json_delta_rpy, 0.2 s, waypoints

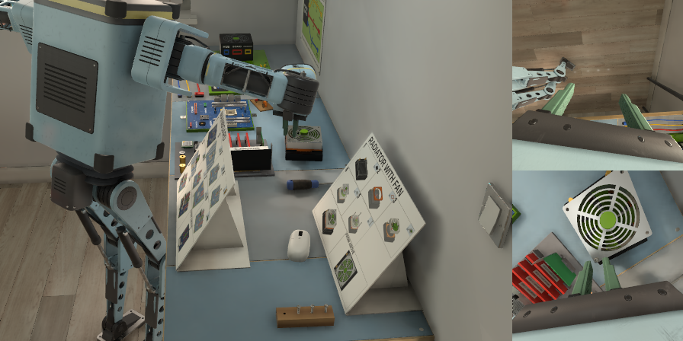R 433 -373 98, 14 7 -99, 29 -96 -3, 20. L 241 419 263, 0 1 -100, 91 41 1, 82. Base. Camera -1065 -1266 1021, 70 48 -53, 58 -82 2

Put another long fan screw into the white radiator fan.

{"right": {"position": {"x": -20.6, "y": -26.3, "z": 45.9}, "rotation": {"roll": -1.8, "pitch": 4.3, "yaw": -13.4}}, "left": {"position": {"x": -0.1, "y": 0.5, "z": 0.7}, "grip": 0.76}, "base": {"forward": 0.0, "left": -0.1, "turn_left": 0.0}}
